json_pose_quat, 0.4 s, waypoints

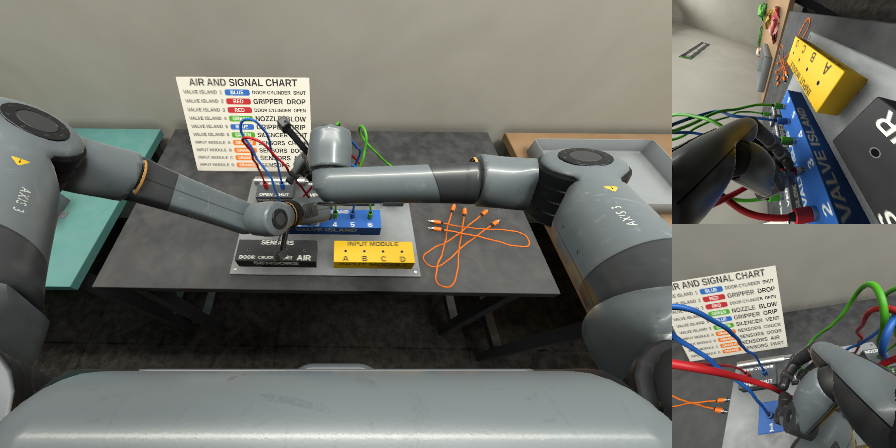R 573 107 223, -2 65 -76, 86 -37 -34, 0, tips 17 36 108, 24 52 110, 6 45 63, -14 43 56. L 557 55 92, 61 9 -79, -21 98 -5, 4, tips 17 -36 124, 24 -53 124, 6 -60 126, -14 -65 121. Base. Head 0 57. Camera 120 0 713, 54 0 -84, 0 -100 0
{"right": {"position": [0.573, 0.107, 0.223], "rotation": [0.305, -0.812, -0.470, -0.164], "gripper": 0.000, "thumb": [0.017, 0.036, 0.108], "index": [0.024, 0.052, 0.110], "middle": [0.006, 0.045, 0.063], "ring": [-0.014, 0.043, 0.056]}, "left": {"position": [0.557, 0.055, 0.092], "rotation": [0.324, -0.110, 0.940, 0.010], "gripper": 0.004, "thumb": [0.017, -0.036, 0.124], "index": [0.024, -0.053, 0.124], "middle": [0.006, -0.060, 0.126], "ring": [-0.014, -0.065, 0.121]}, "base": [0.000, 0.000, 0.000], "head": [-0.001, 0.999]}

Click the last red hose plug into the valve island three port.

{"right": {"position": [0.573, 0.108, 0.224], "rotation": [0.305, -0.815, -0.466, -0.164], "thumb": [0.019, 0.043, 0.104], "index": [0.023, 0.045, 0.106], "ring": [-0.013, 0.041, 0.058]}, "left": {"position": [0.553, 0.053, 0.088], "rotation": [0.352, -0.109, 0.929, 0.008], "gripper": 0.000, "thumb": [0.019, -0.057, 0.116], "index": [0.024, -0.047, 0.121], "middle": [0.006, -0.045, 0.119], "ring": [-0.015, -0.072, 0.121]}}
